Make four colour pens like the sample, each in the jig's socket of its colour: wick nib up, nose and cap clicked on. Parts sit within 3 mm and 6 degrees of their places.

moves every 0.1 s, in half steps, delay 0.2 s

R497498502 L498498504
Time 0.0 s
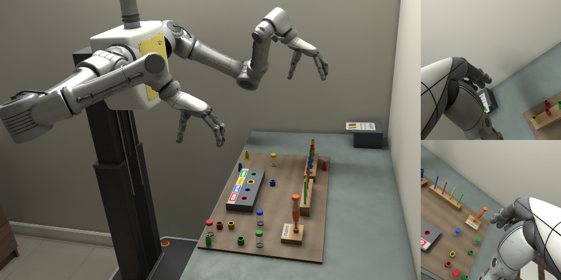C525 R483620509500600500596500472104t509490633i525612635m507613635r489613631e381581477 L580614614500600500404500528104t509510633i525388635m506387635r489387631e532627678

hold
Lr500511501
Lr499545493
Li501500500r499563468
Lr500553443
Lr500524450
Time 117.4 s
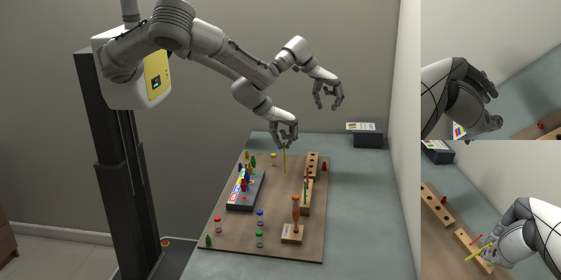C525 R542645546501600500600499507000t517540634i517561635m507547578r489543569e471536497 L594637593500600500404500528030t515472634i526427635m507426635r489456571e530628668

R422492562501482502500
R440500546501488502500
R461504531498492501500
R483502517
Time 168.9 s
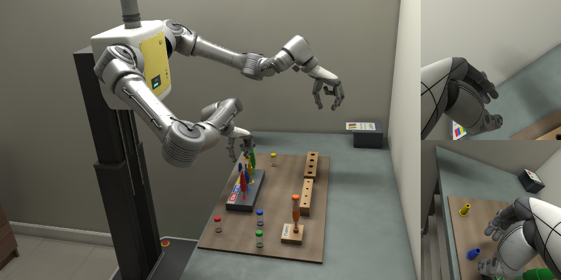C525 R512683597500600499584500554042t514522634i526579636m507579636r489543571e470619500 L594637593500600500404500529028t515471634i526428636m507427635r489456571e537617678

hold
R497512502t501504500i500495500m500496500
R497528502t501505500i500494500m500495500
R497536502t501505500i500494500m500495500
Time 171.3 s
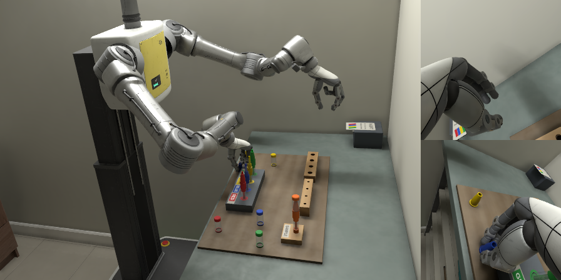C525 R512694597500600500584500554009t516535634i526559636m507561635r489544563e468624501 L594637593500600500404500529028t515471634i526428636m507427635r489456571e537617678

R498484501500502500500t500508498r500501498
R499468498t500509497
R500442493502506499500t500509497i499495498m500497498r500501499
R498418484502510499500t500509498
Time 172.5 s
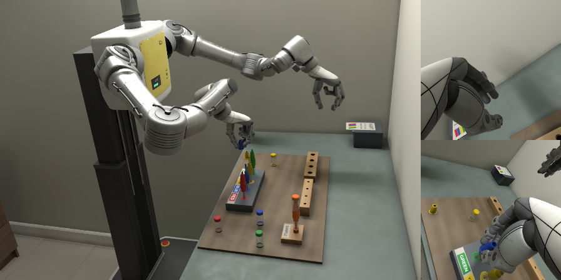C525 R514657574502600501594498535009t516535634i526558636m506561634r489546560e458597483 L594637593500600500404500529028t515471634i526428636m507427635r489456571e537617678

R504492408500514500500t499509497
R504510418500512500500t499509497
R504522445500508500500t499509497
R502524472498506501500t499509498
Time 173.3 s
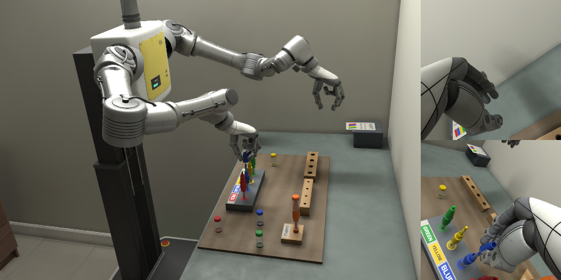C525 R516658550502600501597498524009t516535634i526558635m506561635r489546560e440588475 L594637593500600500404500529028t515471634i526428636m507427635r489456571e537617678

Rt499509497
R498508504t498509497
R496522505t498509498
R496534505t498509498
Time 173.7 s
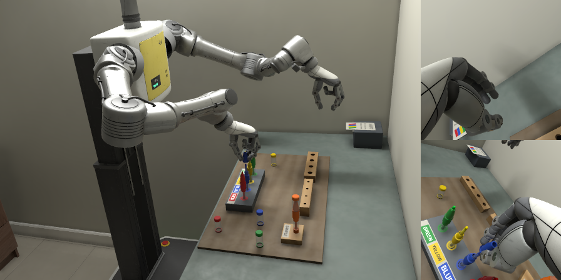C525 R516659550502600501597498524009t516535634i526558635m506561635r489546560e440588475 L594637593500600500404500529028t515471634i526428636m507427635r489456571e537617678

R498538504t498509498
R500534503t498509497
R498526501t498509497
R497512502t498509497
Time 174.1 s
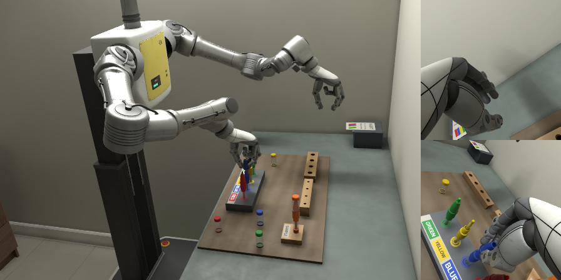C525 R515667550502600501597498524009t516535634i526558635m506561635r489546560e440594476 L594637593500600500404500529028t515471634i526428636m507427635r489456571e537617678

Rt498509497
R498498504t498509498
Rt498509498
R500500503t498511497i498494498m500495498
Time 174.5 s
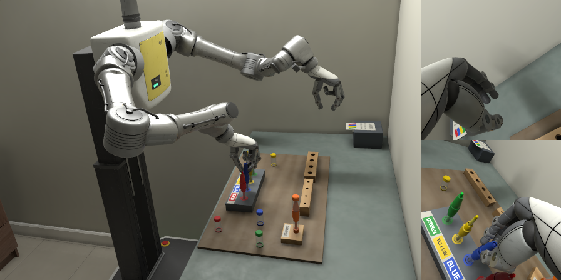C525 R515669550502600501597498524009t516535634i526558635m506561635r489546560e440595476 L594637593500600500404500529028t515471634i526428636m507427635r489456571e537617678

R500506503t499518494i497491496m500492496
R498510504t499519494i497490496
R497512502t499519493i498489496m499491496
R498512501t499519493i498490496
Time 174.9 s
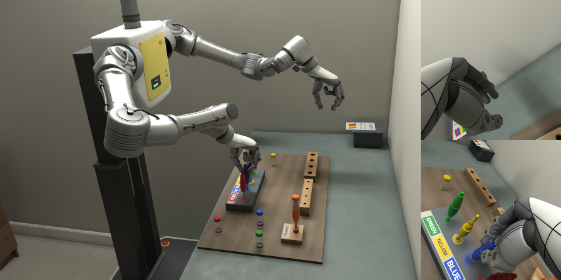C525 R515671550502600501597498524008t516535634i525558635m507561635r489546560e440596476 L594637593500600500404500529028t515471634i526428636m507427635r489456571e537617678

R498512501t499519493
R497514502t499518494
R498518501t498519494
R498524501t498519494
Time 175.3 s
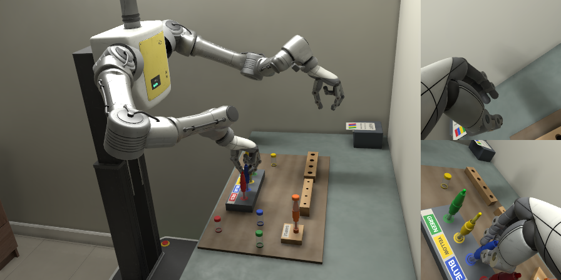C525 R516672551503600501597497524006t516536634i526556635m506560634r489546560e440597477 L594637593500600500404500529028t515471634i526428636m507427635r489456571e537617678

R497526500t502520494
R494528499t502521493
R494528499t502521493
Rt502521493
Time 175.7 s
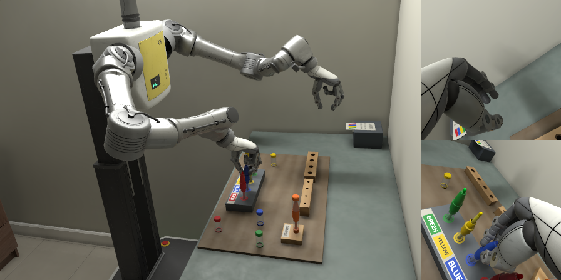C525 R516673551503600501597497524006t516534634i526555634m506559632r489546560e440598477 L594637593500600500404500529028t515471634i526428636m507427635r489456571e537617677

Rt502521493
Rt502521493
R494526499t502516495i498495498m500495499
R494518499t500506499i499498500m500498500
R494506499t500499500i500501500m500500501
R496496501m500501500
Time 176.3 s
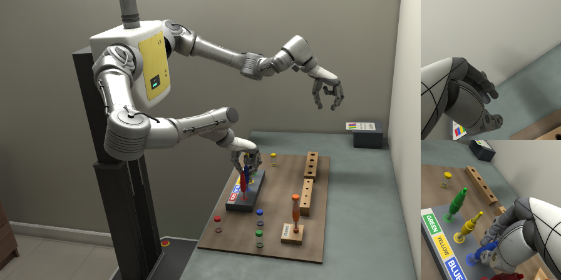C525 R516673551503600500597497524007t516534634i525556635m506559632r489546560e440598477 L594637593500600500404500529028t515471634i526428636m507427635r489456571e537617677

R496488501i500501499
R497488502t500500499i500501500m500501500
Rt500498500i500503500m500503500
Rt499494499i501510500m500509501r500499503
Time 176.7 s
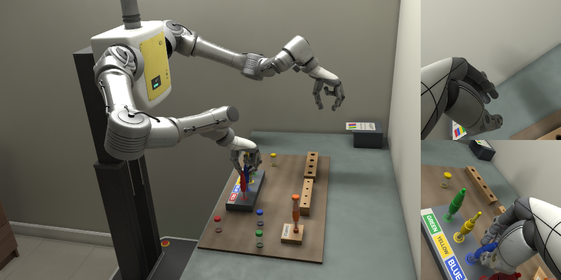C525 R516672550502600501597498524011t516532634i526557634m506561632r489546560e440597476 L594637592500600500404500529028t515471634i526428636m507427635r489456571e537617677

Rt499492500i500518500m501515502r500499506
Rt498491500i500518501m501515503r500499506
R498496501t499493501i500513501m501511502r500499506
R498482501t499497500i500506501m500505501r500499505
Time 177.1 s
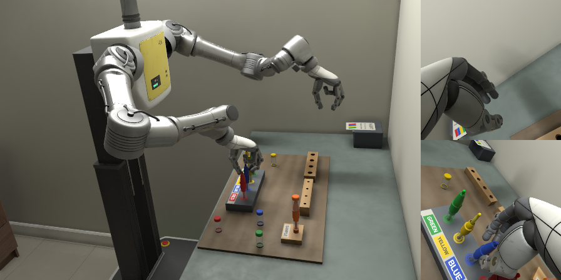C525 R515671550502600501597498524034t514524634i526574635m506575634r489545566e440596476 L594637593500600500404500528028t515471634i526428636m507427635r489456571e537617678

R498466504r500499504
R498446504t500501500
R499434508
R502444533500496500500
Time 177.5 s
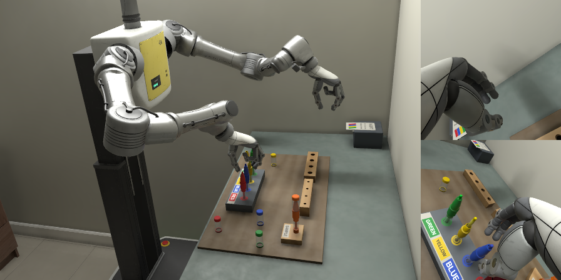C525 R515664550502600501597498524042t514521634i526580636m506580635r489544571e440592476 L594637593500600500404500529028t515471634i526428636m507427635r489456571e537617678

R504464564498492501500
R505486588500490503500
R508502603501488502500
R508512606500488500500
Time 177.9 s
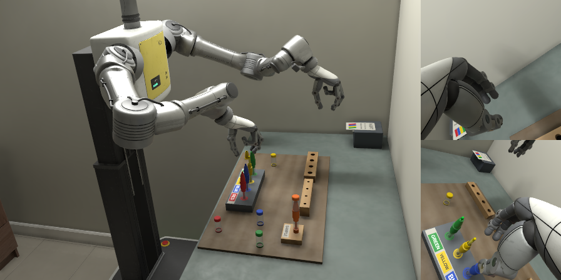C525 R516656562502600501596498528042t514522634i526580636m506580635r489544571e450592479 L594637593500600500404500528028t515471634i526428636m507427635r489456571e537617678

R505518605500488500500
R505522605500488500500
R504526604498486501500
R506532602500486500500
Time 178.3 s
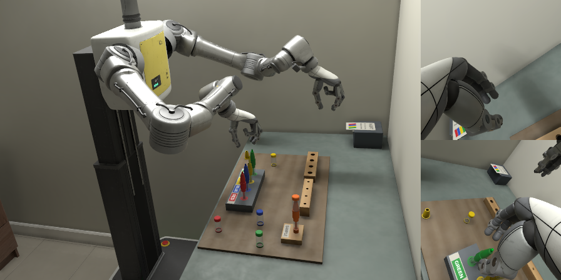C525 R518660585501600501593499537042t514522634i526580636m506580635r489544571e469604492 L594637593500600500404500529028t515471634i526428636m507427635r489456571e537617678

R506536600500486500500
R504540596500488500500
R503548592500488500500
R503556582502488499500
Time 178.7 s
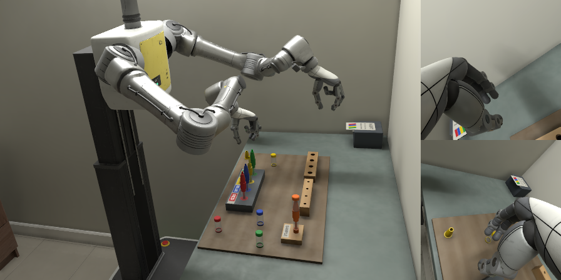C525 R520668607500600500589500547042t514522634i526580636m506580635r489544571e483614509 L594637593500600500404500528028t515471634i526428636m507427635r489456571e537617678

R504560569502490499500e512548558
R501552542500492500500e500538537
R499538518
R498520504
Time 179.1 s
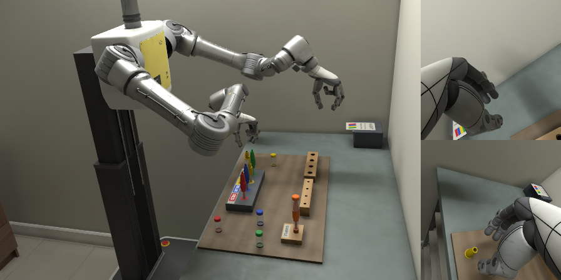C525 R521681622499600499585501553042t514522634i526580636m506580635r489544571e487623522 L594637593500600500404500529028t515471634i526428636m507427635r489456571e537617678

hold
hold
hold
hold
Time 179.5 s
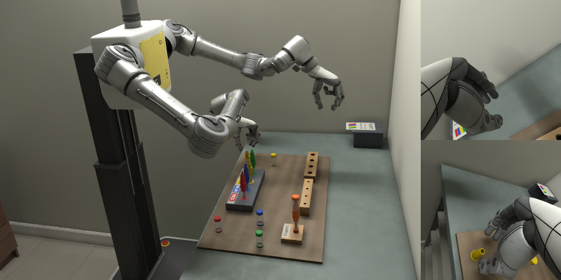C525 R521683622500600500584500554042t514522634i526580636m506580635r489544571e486625522 L594637593500600500404500529028t515471634i526428636m507427635r489456571e537617678

hold
hold
R499500498
hold
R497498500
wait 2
R497514500t501504500i500496500m501497500
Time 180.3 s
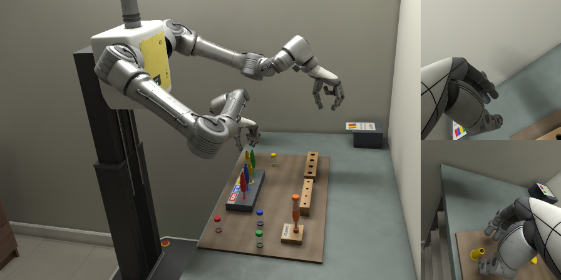C525 R521683622500600500584500554042t514522634i526580636m506580635r489544571e486625522 L594637593500600500404500529028t515471634i526428636m507427635r489456571e537617678

R497528500t501505500i500494500m501495500
R497536500t501505500i500494500m500495500
R497538500t501504500i500494500m500495500
R497530500t501504500i500494500m500495500
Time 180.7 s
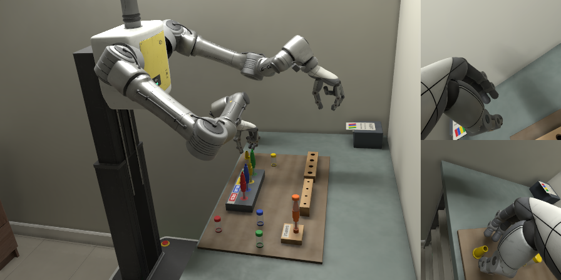C525 R520689622499600500584501554033t515526634i526574636m507575635r489544571e485627523 L594637593500600500404500529028t515471634i526428636m507427635r489456571e537617678

R498520501t501504500i500494500m500495500
R498510501t501504500i500494500m500495500
R497502500t501504500i500494500m500495500
Rt501504500i500494500m500495500
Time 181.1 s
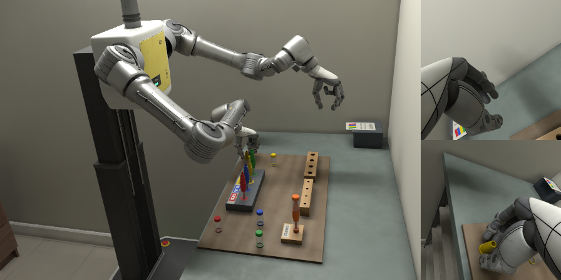C525 R521694622499600500584501554021t515531634i526567636m507569635r489544571e483629523 L594637593500600500404500529028t515471634i526428636m507427635r489456571e537617678

Rt501504500i500493500m500495500
Rt501504500i500493499m500495500
Rt500502500m500495500
Rt500499500i499499499m500495500
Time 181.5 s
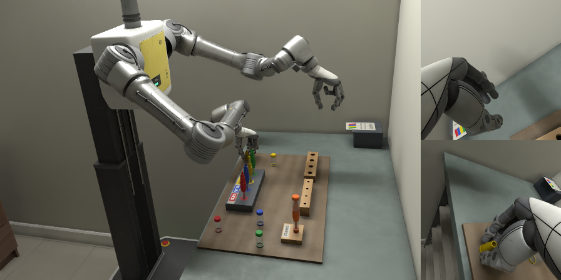C525 R520694622500600500584500554011t516534635i526560636m507563635r489544571e483629523 L594637593500600500404500529028t515471634i526428636m507427635r489456571e537617678

Rt501504499i499497499m500499499
Rt501510498i499496499m500499499r500500499
Ri499495499r500500497
Rt501509498m499497499
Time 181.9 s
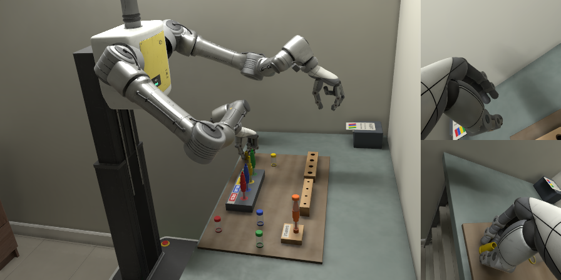C525 R520694622500600500584500554010t516534635i526559636m507561635r489544571e483629523 L594637593500600500404500529028t515471634i526428636m507427635r489456571e537617678

Rt501507498m499496498r500500497
Rt501507498r500500497
Rt500508498r500500497
hold
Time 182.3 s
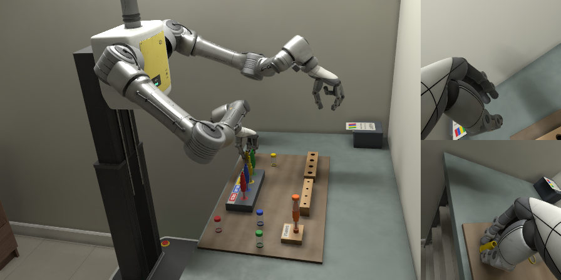C525 R520694622500600500584500554009t516535635i526559636m506561635r489544567e483629523 L594637593500600500404500529028t515471634i526428636m507427635r489456571e537617678

Rt500508498r500501497
R498496501
R497482500t500508498r500501498
R498464497502502499500t500508498r500501498
R498440484500506497500t500508498
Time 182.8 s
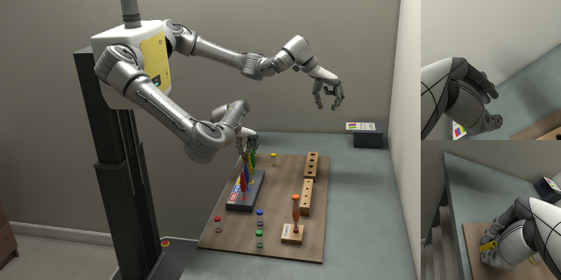C525 R520693622499600500584500554008t516535635i526559636m506561635r489545563e484629523 L594637593500600500404500529028t515471634i526428636m507427635r489456571e537617678

R496418468499510498500t500508498r500501499e505464469
R497412448500512500500t500508498i498495498e496456454
R496420431500512500500t500510497i498494498r500501499e486450441
R497430418500514500500t500511497
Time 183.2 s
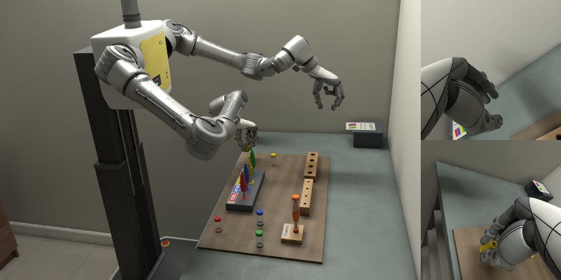C525 R520679617501600500587499549008t516535635i526559636m506561635r489546562e484621516 L594637593500600500404500529028t515471634i526428636m507427635r489456571e537617678

R495440412500514500500t500511497
R495448405500514500500t500510497m500496498
R495452402500516500500t500510497
R495460402498516501500t499510497
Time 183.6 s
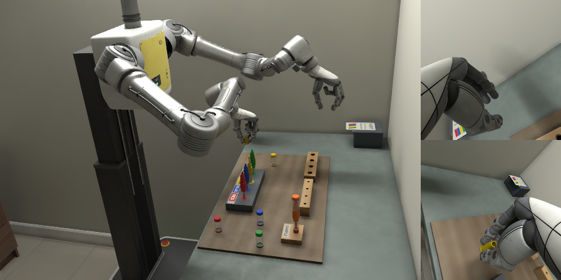C525 R520665598501600501592498540008t516536634i526559636m506561635r489547561e476610500 L594637593500600500404500529028t515471634i526428636m507427635r489456571e537617678

R496468399498514501500t499510497
R496478399500512500500t499510497
R496490406500512500500t499510497
R496504434499508498500t499510497
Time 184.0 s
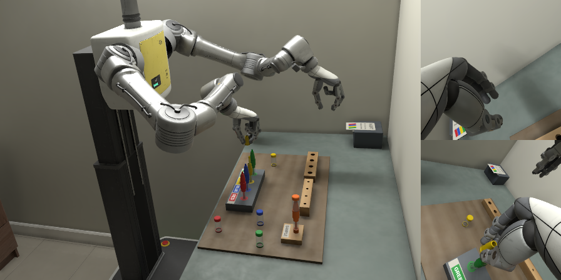C525 R520657576502600501596498529008t516536634i526559636m506561635r489547561e461598485 L594637593500600500404500529028t515471634i526428636m507427635r489456571e537617678

R498514464499504498500t499510497
R501512487498502501500t499510497
R500504500t499510497
Rt498510497
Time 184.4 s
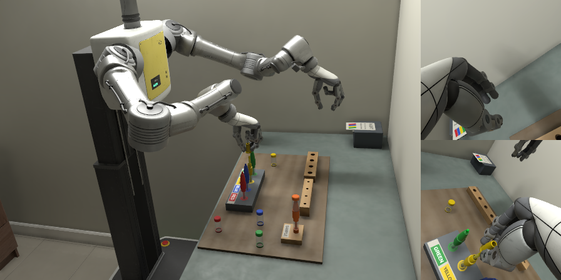C525 R519658563502600501597498524008t516536634i526559636m506561635r489547561e452595480 L594637593500600500404500529028t515471634i526428636m507427635r489456571e537617678

Rt498510497
Rt498510497
Rt498510497
R498498504t498510497
R499498506t498510497
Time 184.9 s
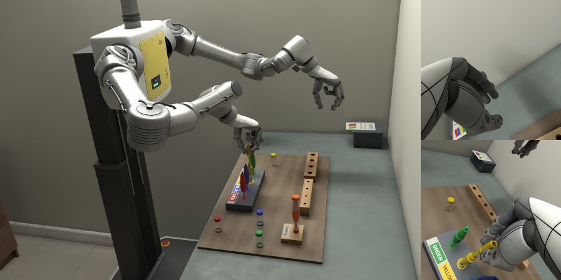C525 R519658563502600501597498524008t516536634i526559636m506561635r489547561e452595480 L594637593500600500404500529028t515471634i526428636m507427635r489456571e537617678

Rt498510497
Rt498510497
Rt497510497
Rt497510497i499493497
R498504504t497510497
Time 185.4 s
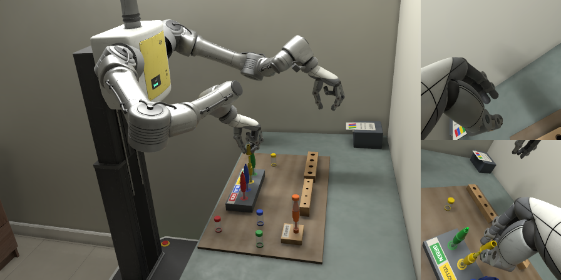C525 R519658563502600500597498524008t516536634i526559636m506561635r489547561e453595481 L594637593500600500404500529028t515471634i526428636m507427635r489456571e537617678

R496514505t497510497
R496526505t497510497i498495498
R498538504t497510497
R497540502t497510497m500497499
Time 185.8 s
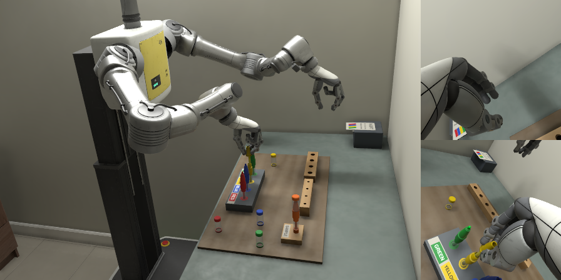C525 R519662564502600500597498524008t516536634i526558635m506561635r489547561e453597481 L594637593500600500404500529028t515471634i526428636m507427635r489456571e537617678

R498532501t497510497
R498520501t497510497
Rt497510497
Rt497510497
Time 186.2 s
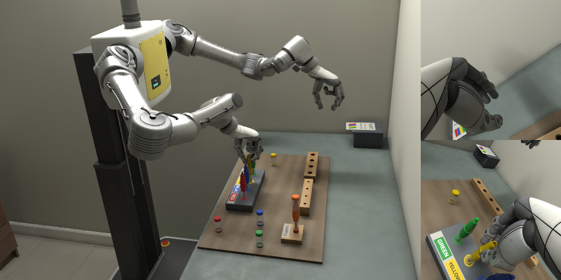C525 R519669564502600501597498524008t516536634i526559636m506562635r489547561e452602482 L594637593500600500404500529028t515471634i526428636m507427635r489456571e537617678

R498498504t496510497
Rt496510497
R500502503t497515495i498492497m500494497
R498508501t498519493i498490496m500492496
R498512501t497519493
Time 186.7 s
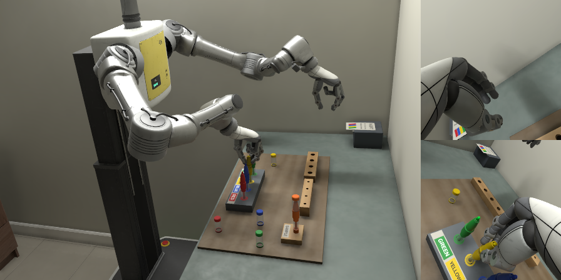C525 R519670564502600501597498524008t516536634i526559636m506562635r489547561e452602482 L594637593500600500404500529028t515471634i526428636m507427635r489456571e537617678

R498512501t497519493i497489496m500491496
R498512504t497516495i497491497m500492497
R497514502t496514495i497492497m499493497r500500499
R497518502t497516495i498491497
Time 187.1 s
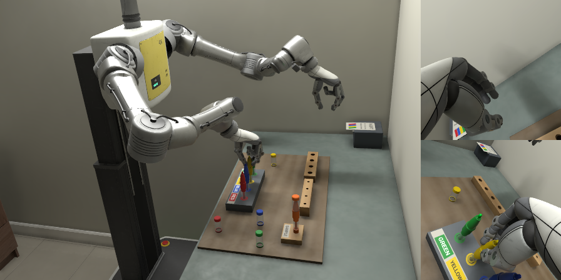C525 R519672564502600501597498524007t516537634i526558636m507561635r489547561e452604482 L594637593500600500404500529028t515471634i526428636m507427635r489456571e537617678

R498522501t497519493i498490496m499492497
R497524500t497521493
R494528499t502521493m500492498
R493530500t502522493i497493497
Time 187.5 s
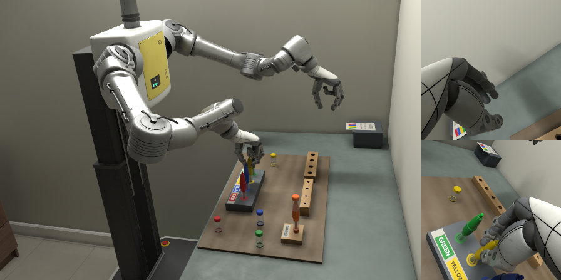C525 R520673564503600500597497524006t516535634i526555635m506560633r489547560e452604483 L594637593500600500404500529028t515471634i526428636m507427635r489456571e537617678

Rt502522493i497493497
Rt502522493
Rt502522493
Rt502522493
R494524499t501511497i499496499m500496500
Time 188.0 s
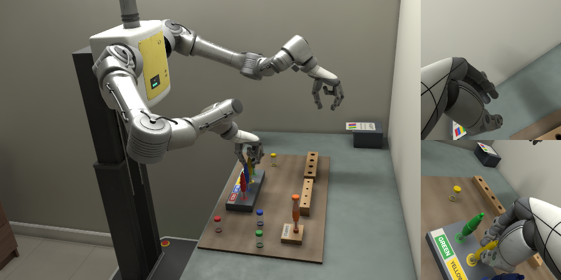C525 R520673564503600500597497524006t516535634i525555635m506560632r489547560e452605483 L594637593500600500404500529028t515471634i526428636m507427635r489456571e537617677

R494514499t500501500i500499500m500499500
R494502502t500499500i500501500m500501500
R494492502
R496488501t500500499i500501499m500502500
R497488502t500499500i500501500
